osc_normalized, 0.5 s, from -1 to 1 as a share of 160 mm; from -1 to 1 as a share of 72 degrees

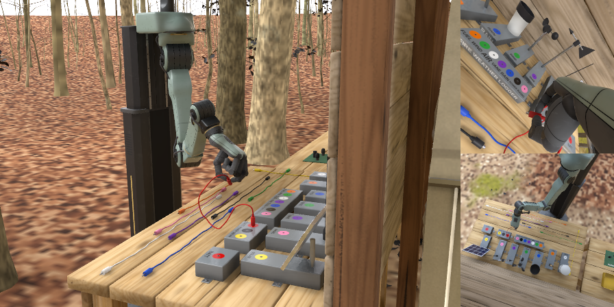R 562 -188 151, 4 -24 -97, 93 37 -5, 1, tips 22 41 129, 24 67 131, 8 54 76, -14 52 67. Base. Camera 1702 -1325 625, -69 69 -23, 71 70 -2

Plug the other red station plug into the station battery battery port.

[0.410, -0.597, -0.020, -0.184, -0.068, -0.048, 0.99, 0.000, 0.000, 0.000, 0.000, 0.000, 0.000, 0.000, 0.000, 0.000, 0.000, 0.000, 0.000, 0.000, 0.000, 0.000]
